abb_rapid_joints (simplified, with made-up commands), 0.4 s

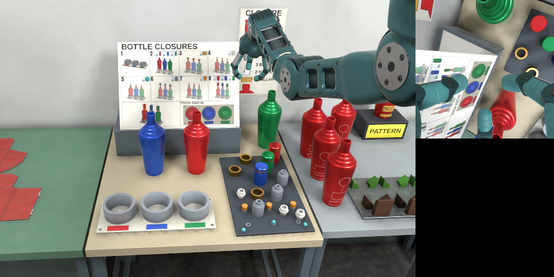R joints 5 57 49 -16 -51 -155, 771 -87 336, 31 -4 -95, -86 40 -30, 45, tips 0 -31 152, 27 15 152, -27 16 152. Torso joints 772. Base. Camera -292 444 839, 79 -30 -54, -34 -94 2
MoveAbsJ [5.1,57.1,49.2,-16.3,-50.9,-155.2], v10, fine, tool0;
g_MoveTo 45.3;
Set_thumb [0.0,-31.1,152.3];
Set_index [26.6,15.3,152.0];
Set_middle [-27.0,15.6,152.4];
Set_torso [771.9];
Set_base [0.0,0.0,0.0];

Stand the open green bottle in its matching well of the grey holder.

MoveAbsJ [5.2,55.1,54.6,-15.6,-53.8,-156.4], v400, fine, tool0;
g_MoveTo 46.0;
Set_thumb [0.0,-31.8,152.7];
Set_index [26.8,15.6,152.1];
Set_middle [-27.3,15.9,152.1];
Set_base [62.5,-4.3,-8.0];
